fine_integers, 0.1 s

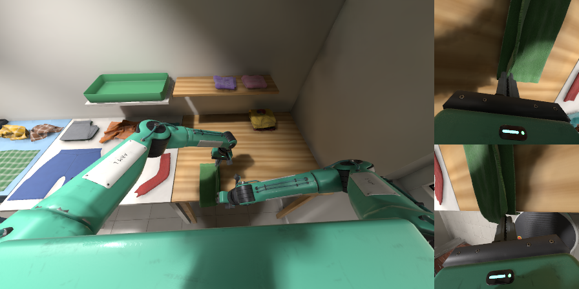R 363 -26 32, 16 50 -85, 5 -86 -50, 3. L 578 -27 33, -8 27 -96, -3 96 27, 3. Base. Head -3 52. Camera 131 -5 792, 62 -3 -79, -5 -100 0
36257,-2570,3151,-26032,-56,-2271,262,57802,-2727,3252,580,-30322,-4223,280,0,0,0,-505,9000

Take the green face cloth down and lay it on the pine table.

36265,-2601,3145,-25977,-98,-2244,0,57819,-2627,3244,580,-30322,-4271,53,1,5,2,-507,9000
